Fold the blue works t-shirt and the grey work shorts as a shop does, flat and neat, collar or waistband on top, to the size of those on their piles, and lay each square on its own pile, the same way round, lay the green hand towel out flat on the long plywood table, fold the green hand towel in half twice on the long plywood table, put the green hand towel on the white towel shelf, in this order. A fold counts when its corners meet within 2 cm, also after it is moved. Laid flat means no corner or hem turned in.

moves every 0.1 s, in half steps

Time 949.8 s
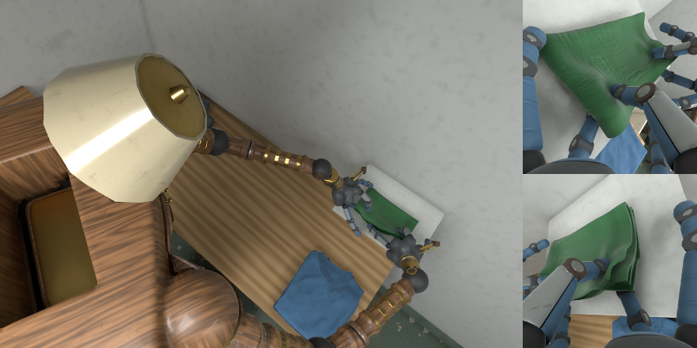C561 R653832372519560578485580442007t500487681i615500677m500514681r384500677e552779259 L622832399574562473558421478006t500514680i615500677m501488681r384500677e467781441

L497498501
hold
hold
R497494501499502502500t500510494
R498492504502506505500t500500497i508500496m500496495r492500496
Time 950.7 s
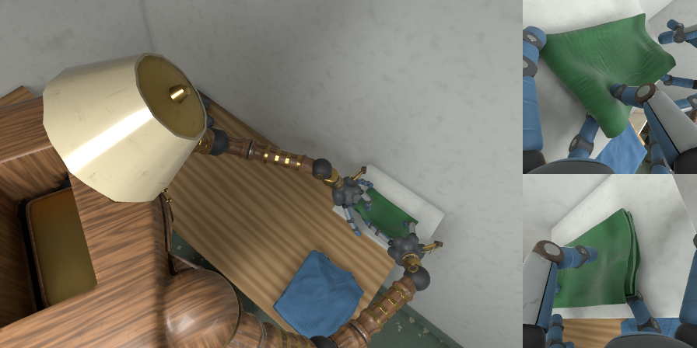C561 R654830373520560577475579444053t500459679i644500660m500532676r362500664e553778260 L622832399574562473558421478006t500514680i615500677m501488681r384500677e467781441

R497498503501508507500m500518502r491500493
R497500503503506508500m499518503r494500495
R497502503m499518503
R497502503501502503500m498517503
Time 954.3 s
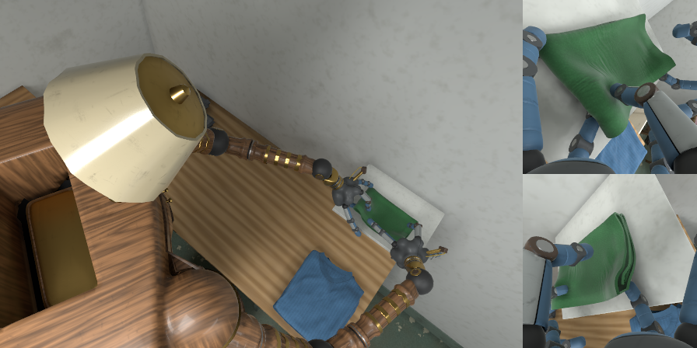C561 R655827368522560577466578448070t500455679i646500658m500545679r354500657e551779257 L622832399574562473558421478006t500514680i615500677m501488681r384500677e467781441

R492498479
R492498479
R490498478
R490498478
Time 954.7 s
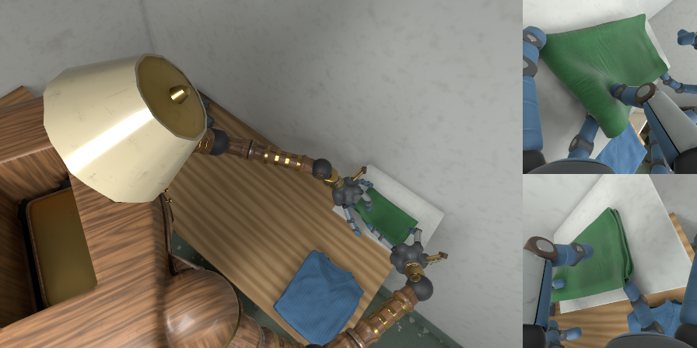C561 R654827363522560577466578448070t500455679i646500658m500545679r354500657e548781254 L622832399574562473558421478006t500514680i615500677m501488681r384500677e467781441

R492498479
R494498480 L496498500
R492498483
R492498488
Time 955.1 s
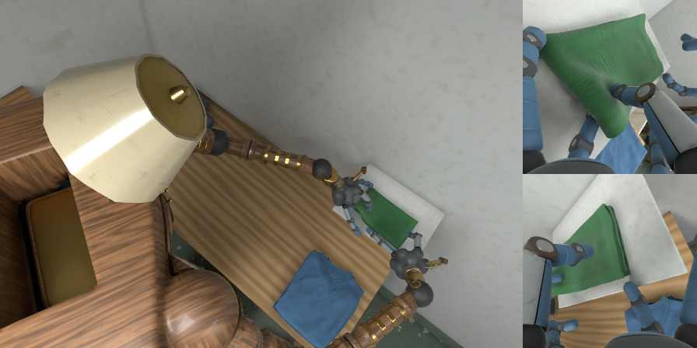C561 R653827359522560577466578448070t500455679i646500658m500545679r354500657e546782252 L622832399574562473558421478006t500514680i615500677m501488681r384500677e467781441

R492498492
R495498496
hold
hold
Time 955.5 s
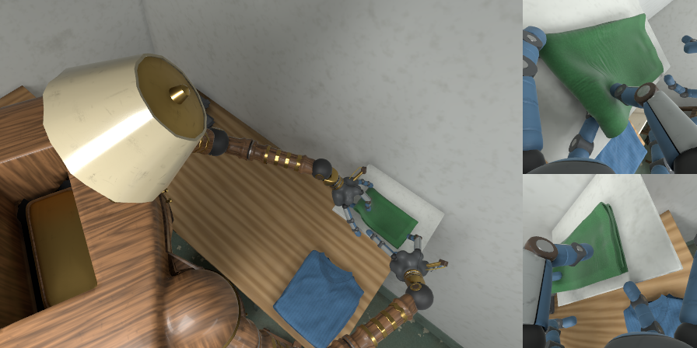C561 R652827358522560577466578448070t500455679i646500658m500545679r354500657e546782251 L622832399574562473558421478006t500514680i615500677m501488681r384500677e467781441

hold
hold
hold
R495496502
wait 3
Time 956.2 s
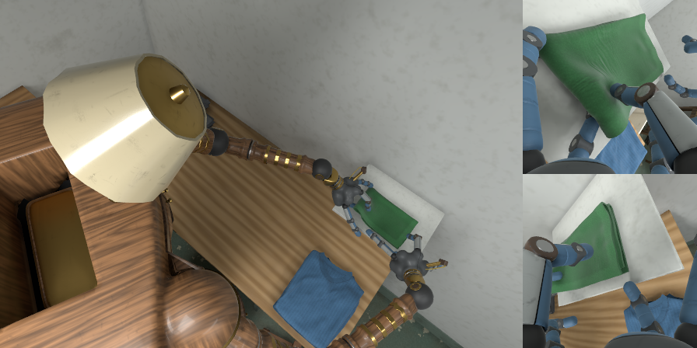C561 R652827358522560577466578448070t500455679i646500658m500545679r354500657e546782251 L622832399574562473558421478006t500514680i615500677m501488681r384500677e467781441

R497496492 L498496499t500486491i503500499m499521486r498500499
R496494483 L500494500498500499500t500505497i515500492m499499495r486500492
R496494479 L503494499t500521499i521500487m499475498r483500491
R496494479 L501494498t500534501i521500486m499470499r478500486
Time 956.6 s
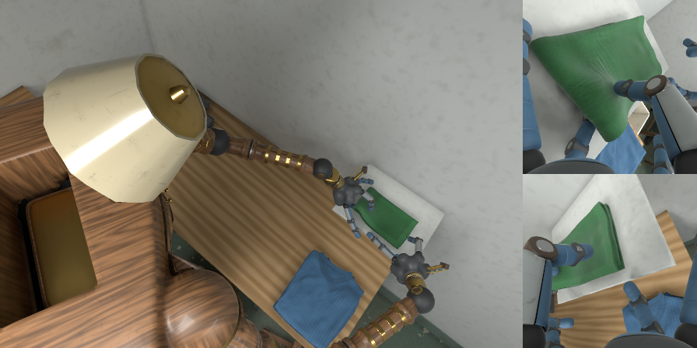C561 R652826354522560577466578448070t500455679i646500658m500545679r354500657e545782250 L623831399574561472558421479031t500528679i632500668m500477678r370500669e468781441

R497492481 L501494498t500527500i515500489m500467500r482500487
R496492485 L500494500501500498500t500512499i509500493m500479501r488500490
R496494485 L500498500t500501499i506500496m500481502
R497494488 L499500502498502499500i504500497m500481503
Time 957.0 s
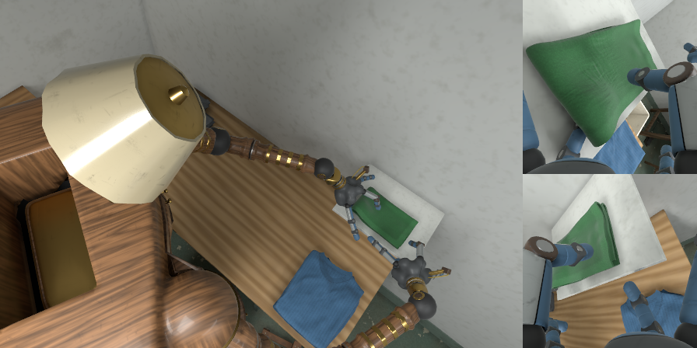C561 R652825350522560577466578448070t500455679i646500658m500545679r354500657e544783248 L624829398574561472557421478065t500546679i645500658m500462676r355500658e469780441

R497492488 L499502502m500482503
R497492488 L497502501m500482503
R496494489 L498502499m501482503
R496494489 L498502499m501483504
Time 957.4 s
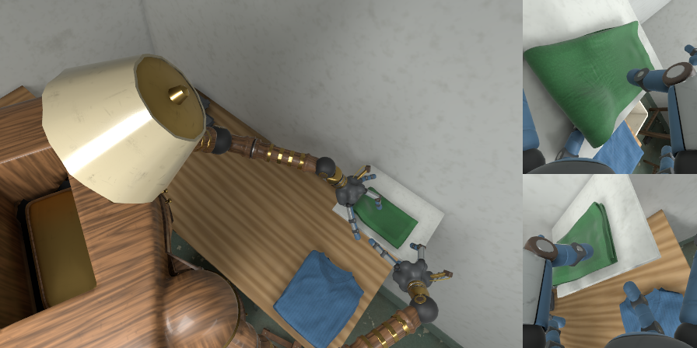C561 R652824347522560577466578448070t500455679i646500658m500545679r354500657e543783246 L625828398574561471557421478071t500546679i646500658m499455677r355500658e470779441

R498494490 L498502499499500497500m501484504
R498492490 L498502499
R498492490 L500502500m502487502
R498494490 L500502500
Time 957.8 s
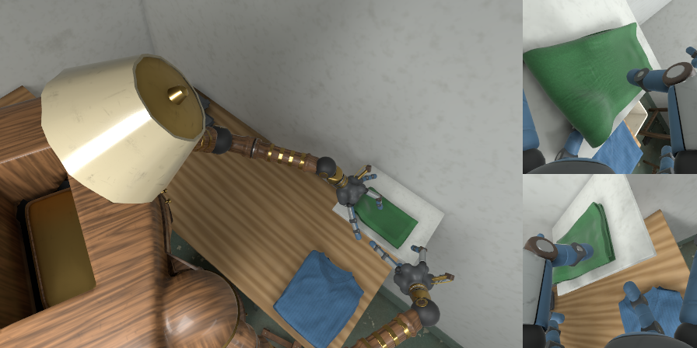C561 R652823345522560577466578448070t500455679i646500658m500545679r354500657e543783245 L625827398574561471557421479076t500546679i646500658m499450680r355500658e471778441

R497494492 L500502500m502490502
R497492492 L500502500500502496500m502492501
R497492492 L500500500m502494501
R497494492 L500500500m502496501
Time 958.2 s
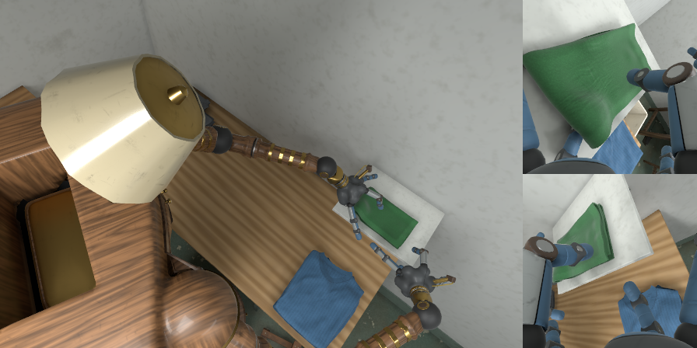C561 R652822343522560577466578448070t500455679i646500658m500545679r354500657e542783244 L626827398574560471556420478079t500546679i646500658m499448680r355500658e471778441

R496494494 L503498499m502498501
R496492494 Lm502500500
R496492494 L501496498m502502500
R495494496 L499494497m501503499
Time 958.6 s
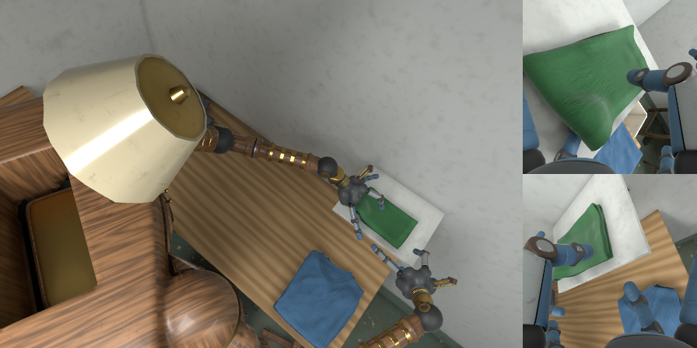C561 R653821341522560577466578448070t500455679i646500658m500545679r354500657e542783243 L627826397575560471556420478078t500546679i646500658m501448680r355500658e472778441

Lm500504499
R496496500 L496496500499500497500m499505499
Lm499504499
Lm499503499
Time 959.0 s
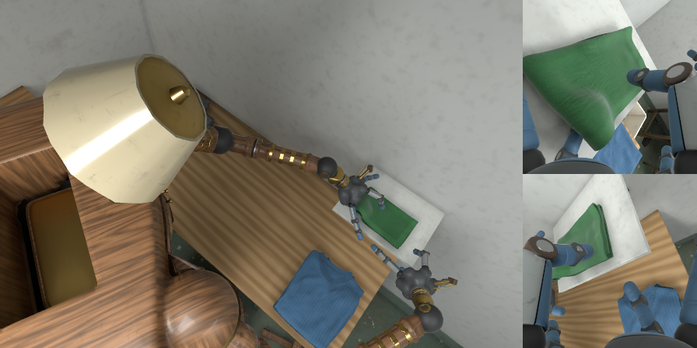C561 R652820341522560577466578448070t500455679i646500658m500545679r354500657e542783242 L627826397575559471555419478074t500546679i646500658m501453679r355500658e471778441

hold
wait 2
L493498501
L492498503
L489498504
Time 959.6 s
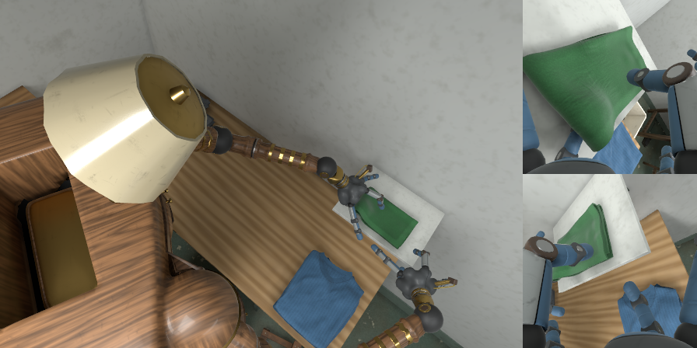C561 R653820341522560577466578448070t500455679i646500658m500545679r354500657e542783242 L626826397575559471555419478073t500546679i646500658m500453679r355500658e471778441

L486498507
L483500510
L480500511
L478498510
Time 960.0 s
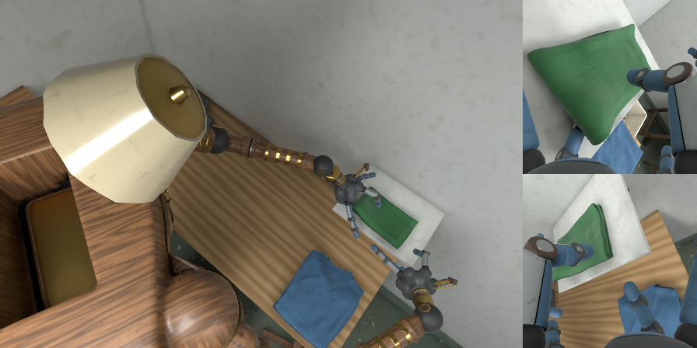C561 R652821341522560577466578448070t500455679i646500658m500545679r354500657e542783242 L623826399575559471555419478073t500546679i646500658m500453679r355500658e468780442

L478498510
L480498511e493494512
L481498509
L483498510
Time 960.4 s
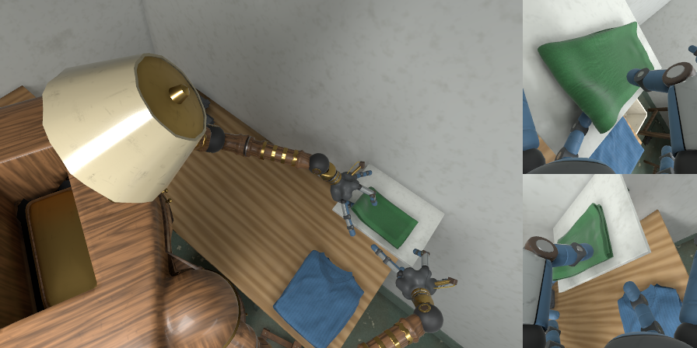C561 R652820341522560577466578448070t500455679i646500658m500545679r354500657e542782242 L619826401575559471555419478073t500546679i646500657m500453679r355500657e464780444

L484500506
L489498506
L492498503
hold
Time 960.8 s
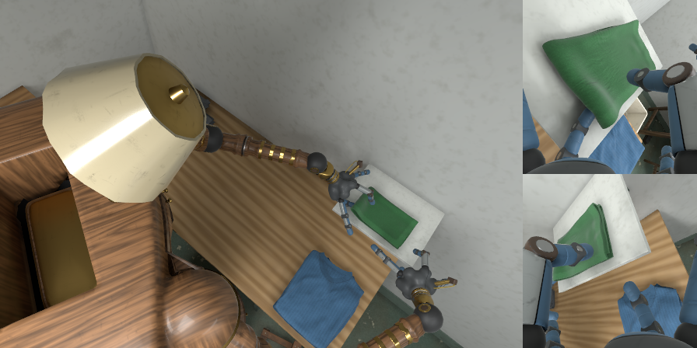C561 R652820341522560577466578448070t500455679i646500658m500545679r354500657e542782243 L618826402575559471555419478073t500546679i646500657m500453679r355500658e462781444

hold
L495498502
L491498505
L483498508
L480498511
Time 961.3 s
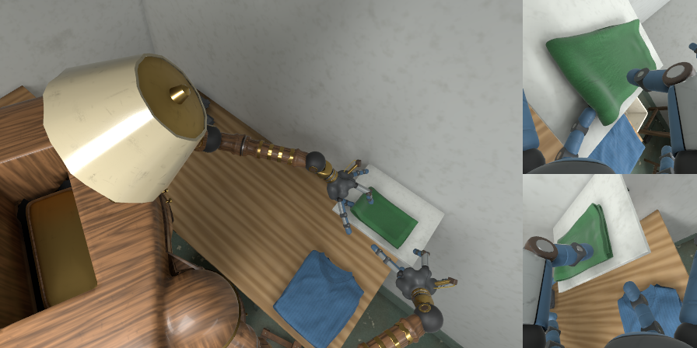C561 R653821341522560577466578448070t500455679i646500658m500545679r354500657e542782243 L616826403575559471555419478073t500546679i646500657m500454679r355500657e460781445

L474498515
L471498516
L471498516
L473498517
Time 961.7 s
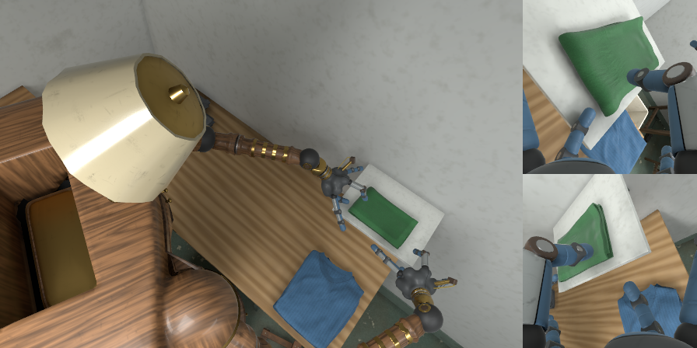C561 R652820341522560577466578448070t500455679i646500658m500545679r354500657e542782243 L610826406575559471555419478073t500546679i646500657m500454679r354500657e455783445

L474494515
L475490513
L475484513
L477480512
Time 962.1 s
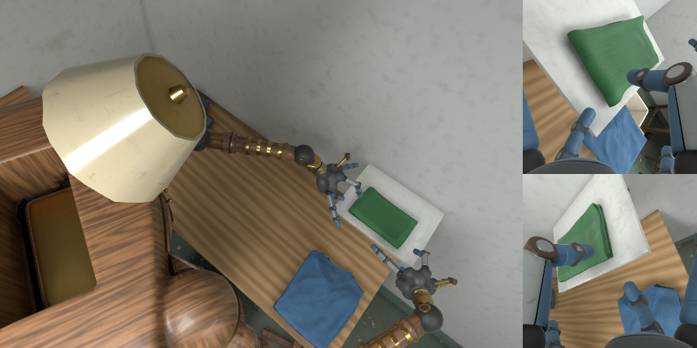C561 R652821341522560577466578448070t500455679i646500658m500545679r354500657e542782243 L605824410575559471555419478073t500546679i646500657m500454679r354500657e449784447

L478474510
L478472510
L481474509
L487478505
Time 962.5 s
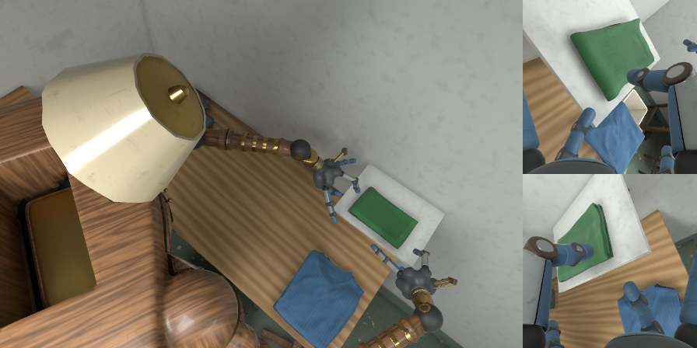C561 R652820341522560577466578448070t500455679i646500658m500545679r354500657e542782243 L602818411575559471555419478073t500546679i646500657m500454679r354500657e445783449

L491484505
L495490502
L496494500
hold
hold
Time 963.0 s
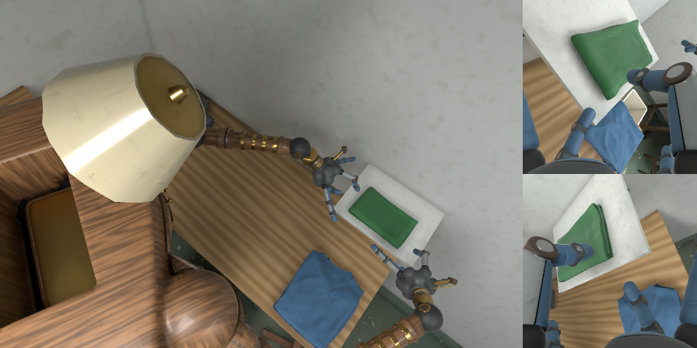C561 R653821341522560577466578448070t500455679i646500658m500545679r354500657e542782243 L601816412575559471555419478073t500546679i646500657m500454679r354500657e445783449

R494492499
R493486497
R492478494
R489468491
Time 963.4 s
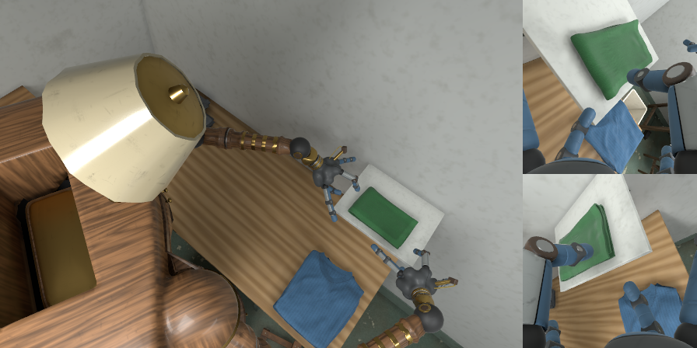C561 R652818340522560577466578448070t500455679i646500658m500545679r354500657e541782242 L601816412575559470555419478073t500546679i646500657m500454679r354500657e445783449

R486458487
R482448486
R480446485
R482446486
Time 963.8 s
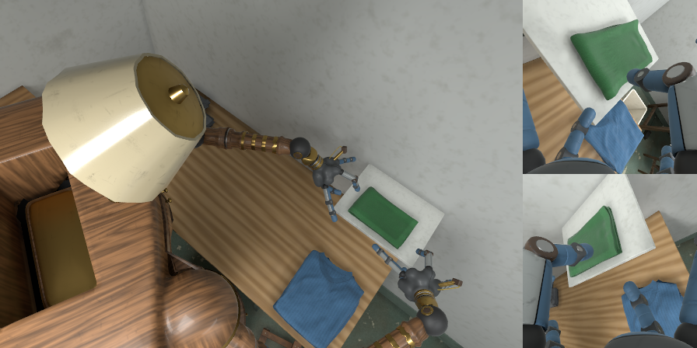C561 R649808337522560577465578448070t500455679i646500658m500545679r354500657e540782238 L601816412575559470555419478073t500546679i646500657m500454679r354500657e445783449

R485454489
R489464491
R489476495
R493484497
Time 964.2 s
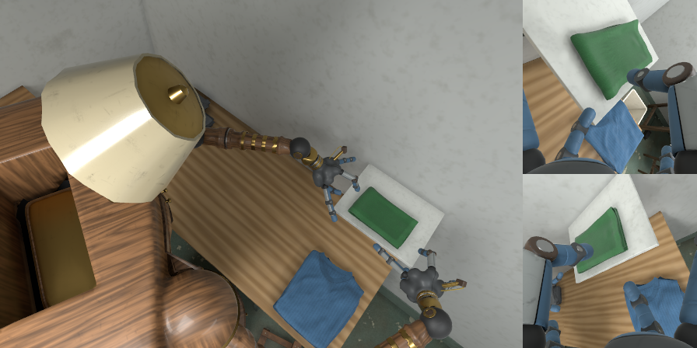C561 R647800335522560577465578448070t500455679i646500658m500545679r354500657e540781235 L601816412575559470555419478073t500546679i646500657m500454679r354500657e445783449

hold
hold
hold
R492494499 L490494502
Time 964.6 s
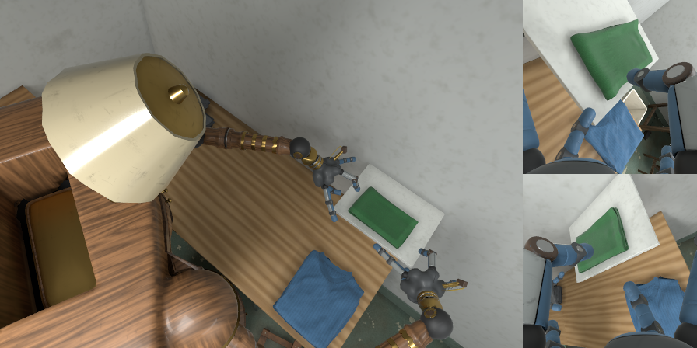C561 R647799334522560577466578448070t500455679i646500658m500545679r354500657e540781235 L601816412575559470555419478073t500546679i646500657m500454679r354500657e445783449

R487492494 L481490503
R479488489 L468484503
R470484483 L454478506501500503500
R462480477498502499500 L438470508
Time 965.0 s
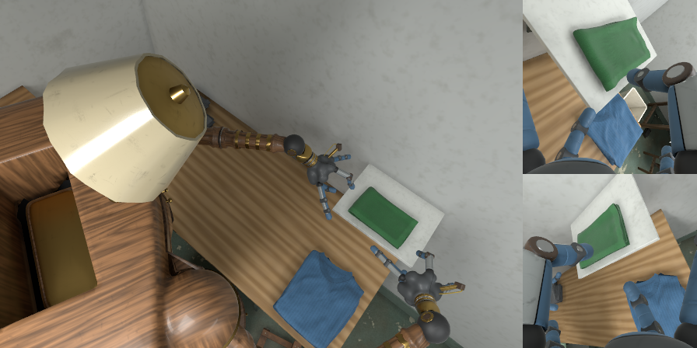C561 R642797331522560577466578448070t500455679i646500658m500545679r354500657e537782233 L593812412575560471555420478073t500546679i646500657m500454679r354500657e439784450

R457476473 L426466509501502503500
R453474473498502499500e472516494 L422466509501502503500
R455476474 L421466511500500504500
R457480474497500501500 L421470511500500504500
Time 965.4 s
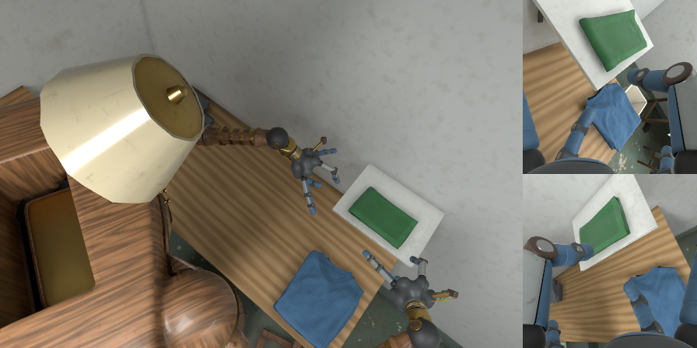C561 R633791325524561575465578448070t500455679i646500658m500545679r354500657e528787231 L576805414574561472557421478073t500546679i646500657m500454679r354500657e425785451

R458482475497500501500 L422472509500502504500
R460482476 L420476509502502505500
R461484474498500499500 L417478510
R461486474 L415480509500502504500
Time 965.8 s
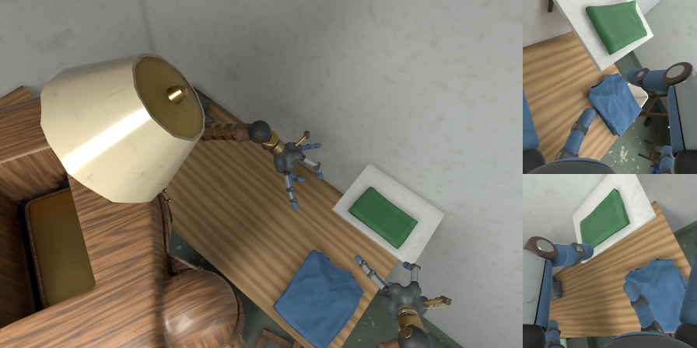C561 R625788319525562574465577447070t500455679i646500658m500545679r354500657e521790229 L559800416573563472558422477073t500546679i646500657m500454679r354500657e410783451

R462486477497500501500 L414482506500502504500
R461486479 L414484506502502505500
R463488479497498501500 L415486509
R466490478 L415488509500502504500
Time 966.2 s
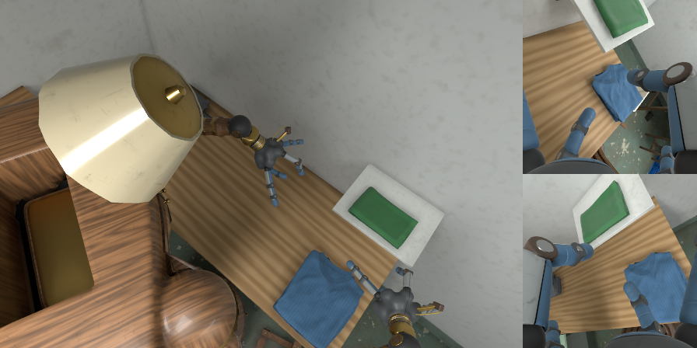C561 R617786314525563573465576446070t500455679i646500658m500545679r354500657e515792229 L541796418571565473560424476073t500546679i646500657m500454679r354500657e393778452

R466492478498500499500 L416490507499500506500
R469492482498500499500 L428490505e437452518
R475494487497500501500 L443492506501502503500e451440533
R486496492 L462496503501502503500e468446532
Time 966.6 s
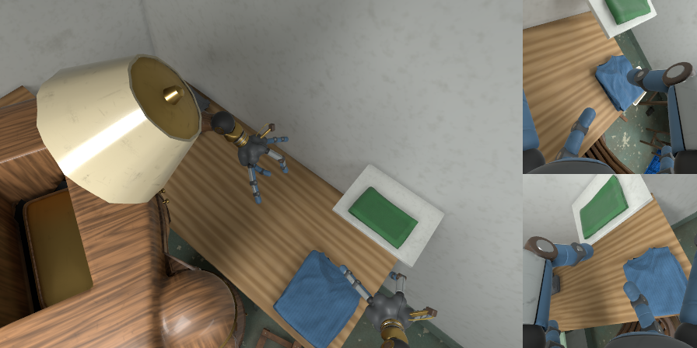C561 R611784310526564572465576445070t500455679i646500658m500545679r354500657e510794229 L526794419570566473562425475073t500546679i646500657m500454679r354500657e377768455

R492498494 L479498502e484460526
L491498500
hold
L496498498
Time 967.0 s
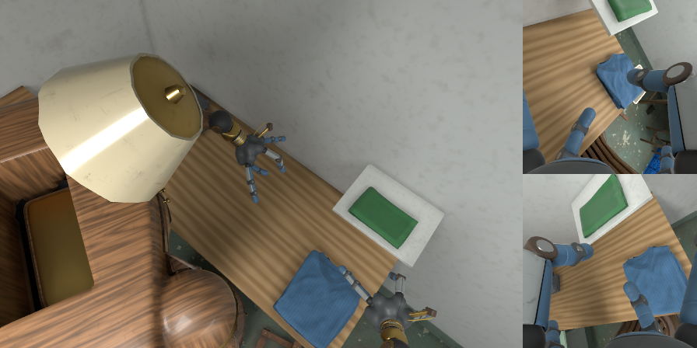C561 R611784310525564572465576445070t500455679i646500658m500545679r354500657e509794229 L525794419569567473562426475073t500546679i646500657m500454679r354500657e375763457

hold
hold
hold
L499500497
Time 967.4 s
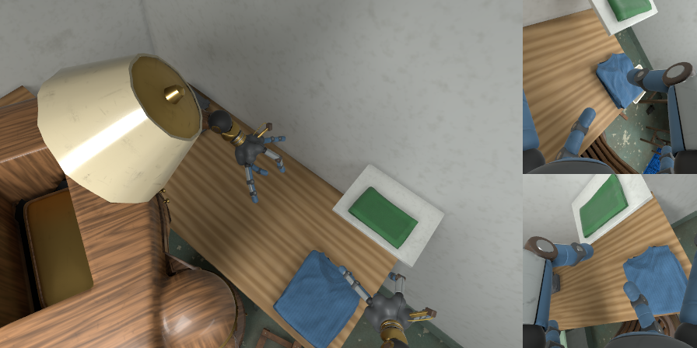C561 R610784310526564572465576445070t500455679i646500658m500545679r354500657e509794229 L524794419569567473562426475073t500546679i646500657m500454679r354500657e374763457

R499500497
hold
hold
hold
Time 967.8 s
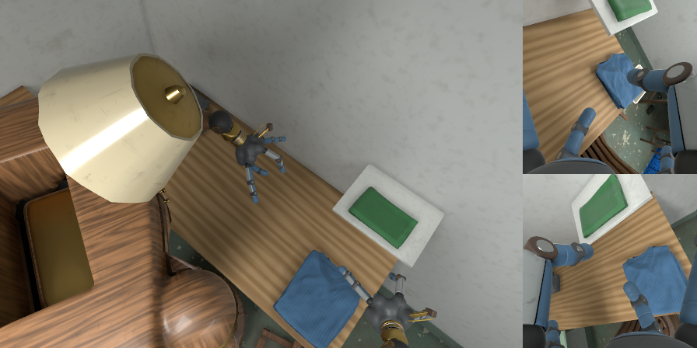C561 R611784309525564572465576445070t500455679i646500658m500545679r354500657e509794229 L525794419569567473562426475073t500546679i646500657m500454679r354500657e375763457

hold
hold
hold
hold
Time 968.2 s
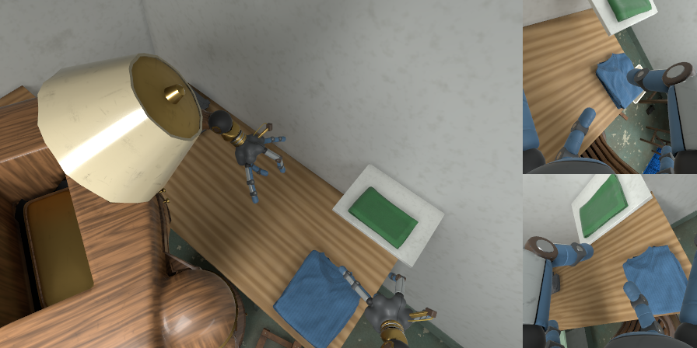C561 R611784309526564572465576445070t500455679i646500658m500545679r354500657e509794229 L525794419569567473562426475073t500546679i646500657m500454679r354500657e375763457

hold
hold
hold
hold
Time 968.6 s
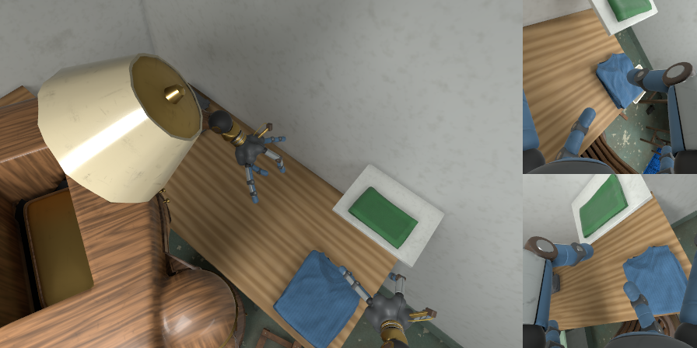C561 R611784309525564572465576445070t500455679i646500658m500545679r354500657e509794229 L525794419569567473562426475073t500546679i646500657m500454679r354500657e375763457

done
